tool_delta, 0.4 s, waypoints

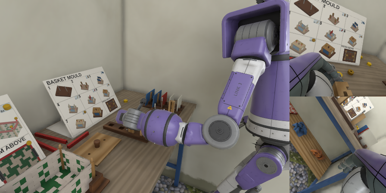R 603 534 876, -6 93 36, -96 -15 25, 96, tips 15 -12 123, 21 106 124, 4 106 125, -13 107 122. L -47 407 757, 36 58 73, 90 0 -43, 24, tips 15 -25 125, 24 -64 126, 6 -65 125, -10 -40 63. Base. Camera 1303, 1 36 93, 100 -4 0

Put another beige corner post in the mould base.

R500500500t500500500i500500500r500500500 L529501488500500500485t502480495i498512496m500509497r500500495 B500500500
